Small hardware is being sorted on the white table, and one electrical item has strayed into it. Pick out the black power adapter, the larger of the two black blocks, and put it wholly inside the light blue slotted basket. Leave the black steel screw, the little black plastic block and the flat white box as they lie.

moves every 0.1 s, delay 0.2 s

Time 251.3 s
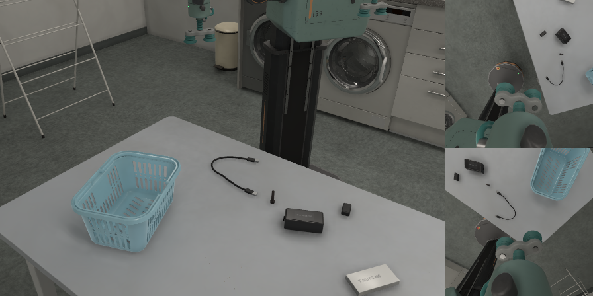C532 R487582505499600499405499470040e535491553 L591571520501600500404501471040e637499578

hold
R503503498
R508508494
R514515487500501500500
R521522481500502500500
R527528477500504500500
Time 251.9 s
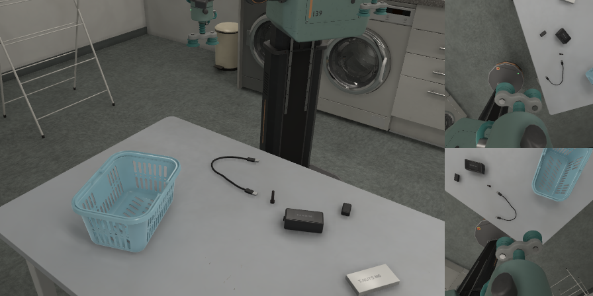C532 R490586502499600500404499471040e536493551 L591571520501600500404501471040e637499578

R529530475500506500500
R529531474500507500500
R530531474499507500500
R529531475499507500500
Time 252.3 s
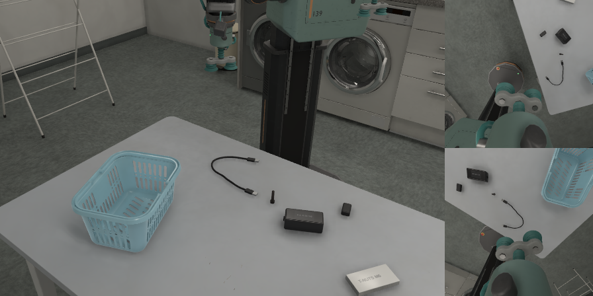C532 R503599491499600500402499479040e539500542 L591571520501600500404501471040e637499578

R530531474500507500500
R530531474500507500500
R529530474499506499500
R529530474499506499500
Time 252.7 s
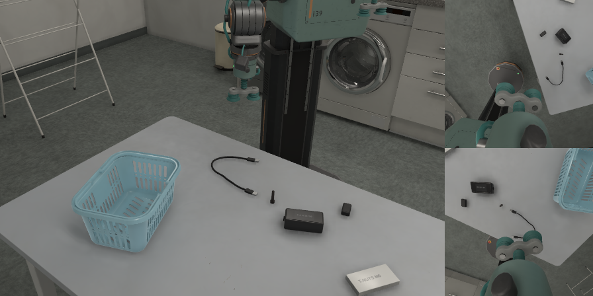C532 R516613479499600501401499490040e542510533 L591571520501600500404501471040e637499578

R529531475499507500500
R529532475499507500500
R529532475500507500500
R528533476500507500500
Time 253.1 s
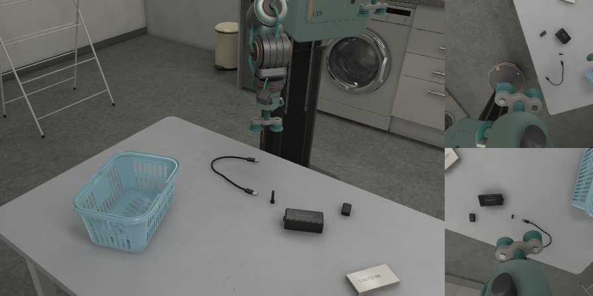C532 R529627468500600500400500500040e544522524 L591571520501600500404501471040e637499578

R527535476499507500500
R525537478499507500500
R523538480499506500500
R519537483499505500500
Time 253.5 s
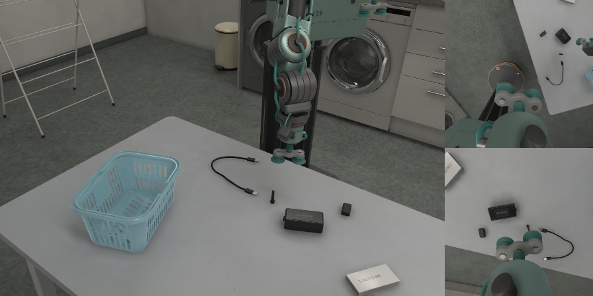C532 R542643457499600501401499511040e545538516 L591571520501600500404501471040e637499578

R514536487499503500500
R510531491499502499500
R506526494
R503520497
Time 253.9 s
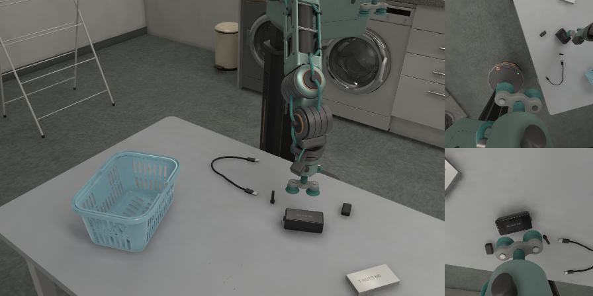C532 R549659451500600500401500517040e545555512 L591571520501600500404501471040e637499578

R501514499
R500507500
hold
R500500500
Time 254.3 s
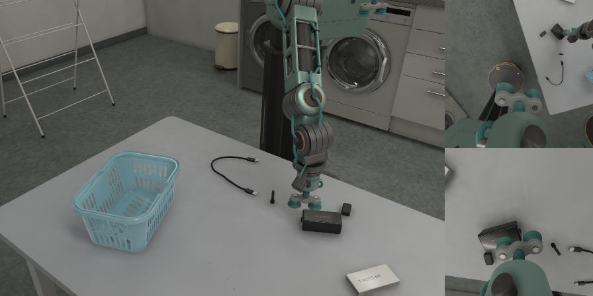C532 R550666450500600500401500517040e545562511 L591571520501600500404501471040e637499578

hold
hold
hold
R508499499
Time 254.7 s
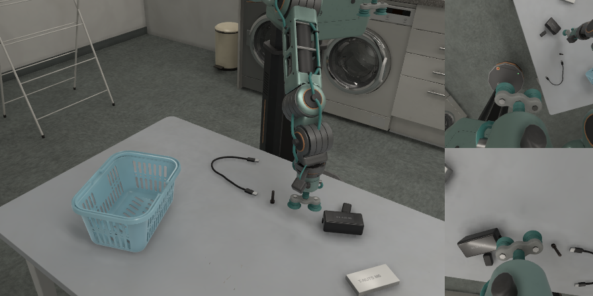C532 R550666450500600500401500517040e545562511 L591571520501600500404501471040e637499578

R518498499500499500500
R529498498500498501500
R536498497500498501500
R534498497
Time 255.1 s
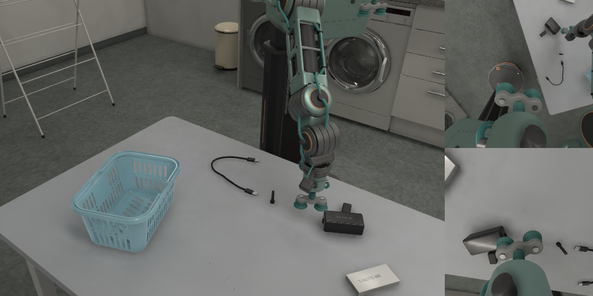C532 R557665450500600500401500516040e548563512 L591571520501600500404501471040e637499578

R528499498500499500500
R519500499
R512501499
R506501500
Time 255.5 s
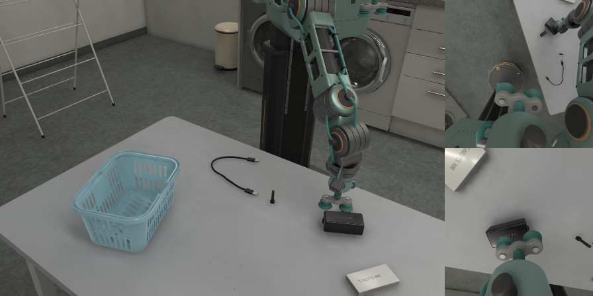C532 R570665449499600500401499514040e554567513 L591571520501600500404501471040e637499578

R502500500
hold
R500500500
R500501500
R504506500
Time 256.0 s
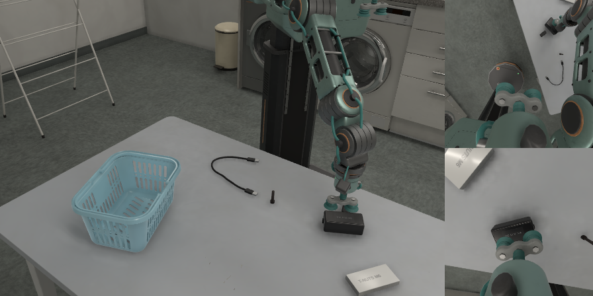C532 R571665449499600500401500514040e554568514 L591571520501600500404501471040e637499578

R508511499500500500460
R508512499
R505512500
R502510500
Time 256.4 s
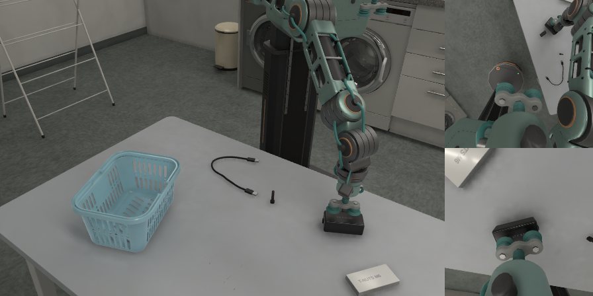C532 R574669448499600500401499514040e555573514 L591571520501600500404501471040e637499578

R501508500
R500506500
R500504500
hold
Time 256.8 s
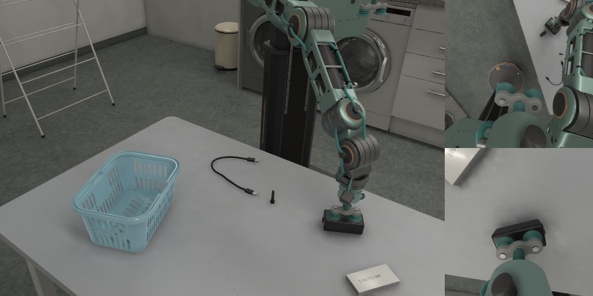C532 R574673448500600500401500514000e554578514 L591571520501600500404501471040e637499578

hold
hold
R497496500
R494487501
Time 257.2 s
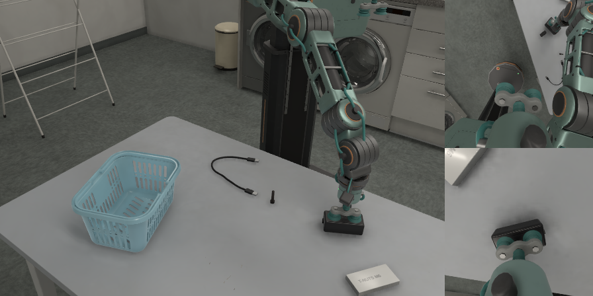C532 R574673448500600500401500514000e554578514 L591571520501600500404501471040e637499578

R489474501
R483463502500499500500
R475458503500497500500
R468459503501495500500
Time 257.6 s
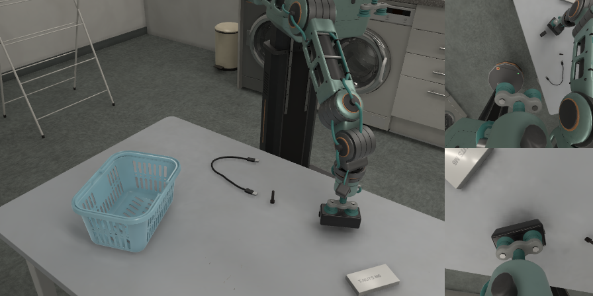C532 R569663449500600499401500513000e554565513 L591571520501600500404501471040e637499578

R461463503501491500500e490463503
R457467504501487500500
R454472505500485500500
R451476505500485500500
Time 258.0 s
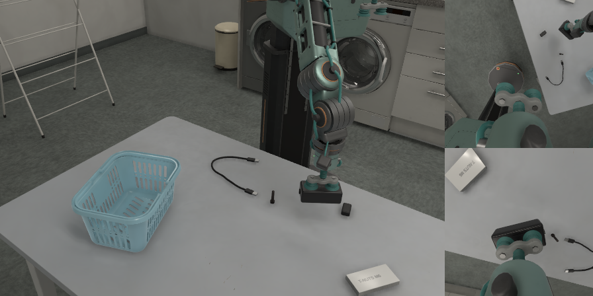C532 R553647450500600500400500500000e549547514 L591571520501600500404501471040e637499578

R449481505500485500500
R448484505501485500500
R448488505501485500500
R447490505500485500500
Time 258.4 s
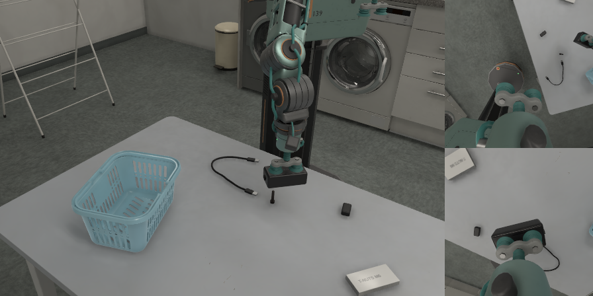C532 R531638453500600500403500477000e541539515 L591571520500600500404501471040e637499578

R447493505500485500500
R448495505500485500500
R447496505500485501500
R446497505500486501500
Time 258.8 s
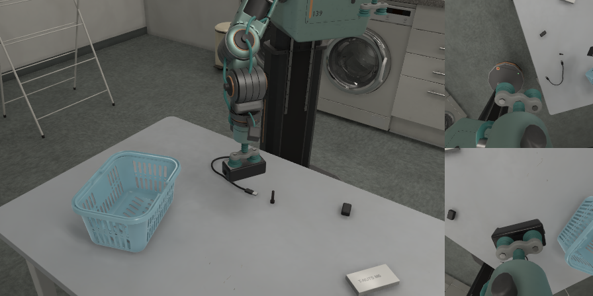C532 R507635454501600500411501455000e530539514 L591571520500600500404500471040e637499578

R447499506500486500500
R447500506500485500500
R446499505500485500500
R447500505499486500500
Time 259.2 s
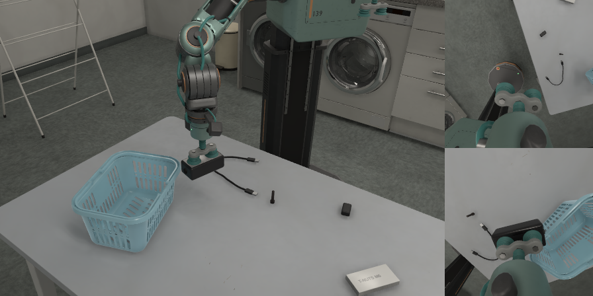C532 R483635457500600500424500436000e516542513 L591571520500600500404500471040e637499578

R449502505499488500500
R450503505500491500500
R458506504500495500500
R467508503499498500500
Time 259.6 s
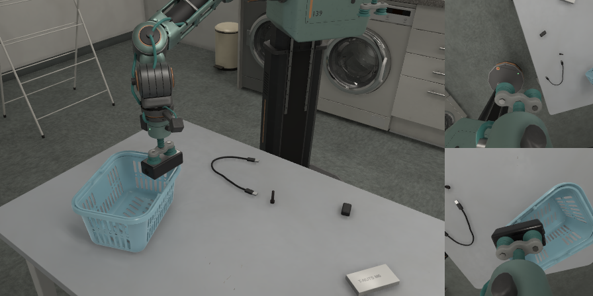C532 R460635459500600500437501422000e497550516 L591571520500600500404500471040e637499578

R479510502
R490509501500500501500
R497505500
hold
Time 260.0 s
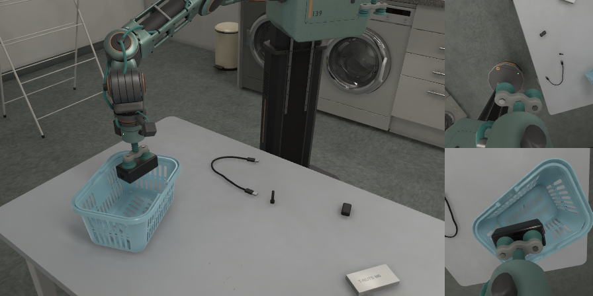C532 R450640460500600500438500421000e488557518 L591571520501600500404501471040e637499578

hold
hold
R500506500
R500514500
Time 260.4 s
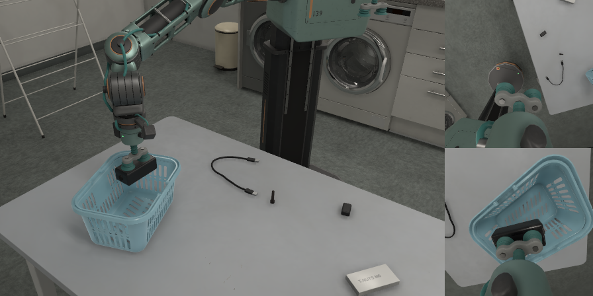C532 R450640460500600500438500421000e488557518 L591571520501600500404501471040e637499578

R500525500
R500534500
R499539500
R499540500
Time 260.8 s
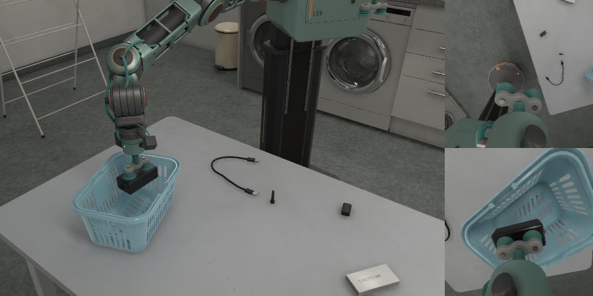C532 R450651460500600500438500421000e487566518 L591571520500600500404501471040e637499578

R500535500
R500528500
R500521500
R500515500
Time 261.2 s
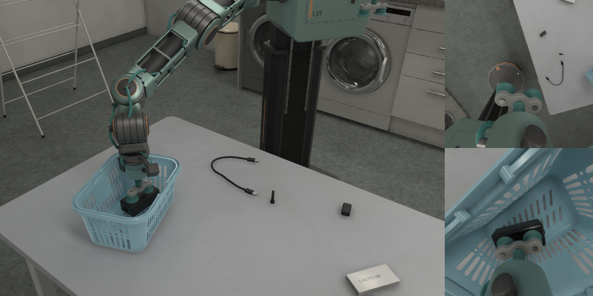C532 R450667460500600500438500421000e484580521 L591571520501600500404501471040e637499578

R500510500
R500506500
hold
R500503501
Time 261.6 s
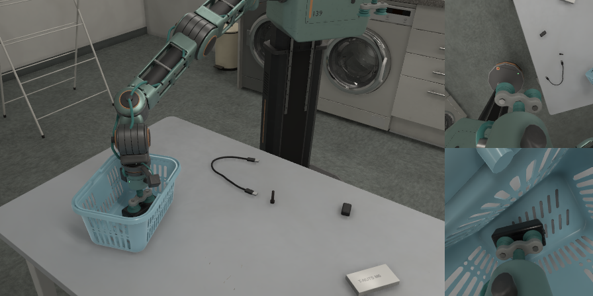C532 R450672460499600499438499421000e483586522 L591571520500600500404500471040e637499578

hold
hold
R500503501501500499530
hold
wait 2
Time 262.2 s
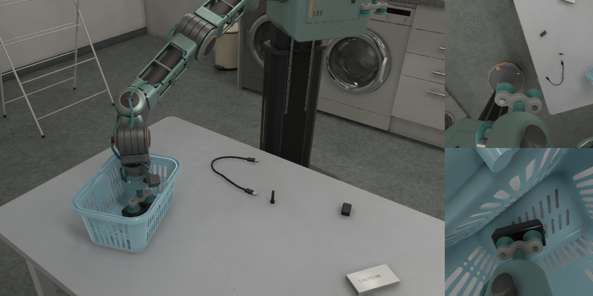C532 R450672460500600500438499421000e482586523 L592571520500600500404500471040e637499578

hold
R500500500500500500500
R501499500
R501498500
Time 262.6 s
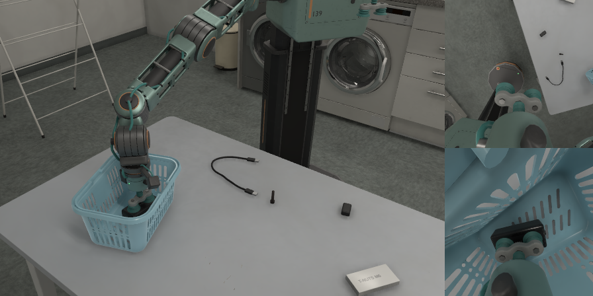C532 R450673460500600500438500421040e482587523 L591571520501600500404501471040e637499578

R500495500
R500490500
R501482500
R501472501
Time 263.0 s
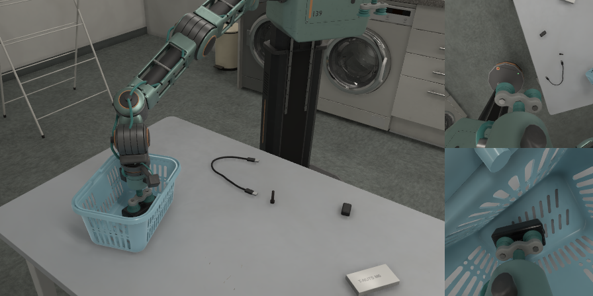C532 R450670459500600500438500421040e483584522 L591571520501600500404501471040e637499578

R500463501e506468493
R500457500
R500456500
R500459501
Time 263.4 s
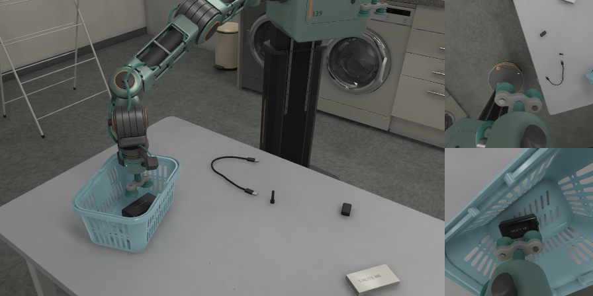C532 R450655459500600500438500421040e486570519 L591571520501600500404501471040e637499579

R501466501
R501477500
R500488500
R500496500 L500500500
